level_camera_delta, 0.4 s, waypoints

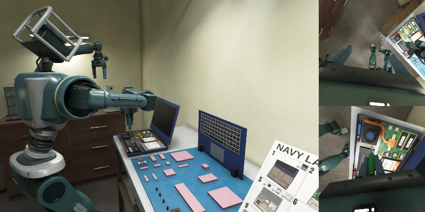R -195 373 1171, 0 100 0, 67 0 75, 17. L -431 84 1362, 0 100 0, 79 0 -62, 110. Base. Camera 490, 0 21 98, 100 1 0

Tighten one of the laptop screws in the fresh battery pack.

R499504501500616500484 L501500501 B500500500
